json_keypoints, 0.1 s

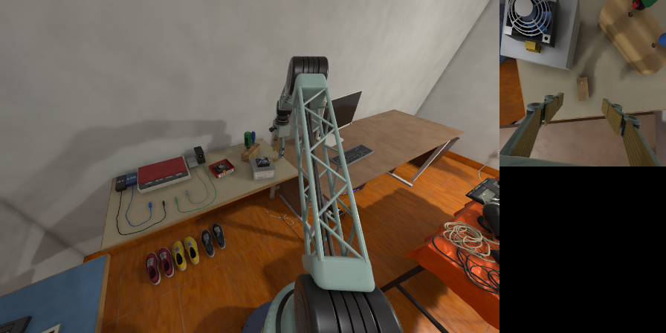R 881 -491 75, -1 1 -100, 97 -24 -1, 100. Camera 56 171 796, 68 -35 -64, -46 -89 0
{"arm": {"points": [881.7, -491.9, 195.0, 822.8, -476.9, 75.4, 939.4, -505.5, 74.6]}}

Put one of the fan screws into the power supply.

{"arm": {"points": [881.4, -491.6, 194.6, 823.0, -477.2, 74.7, 939.6, -505.8, 74.5]}}
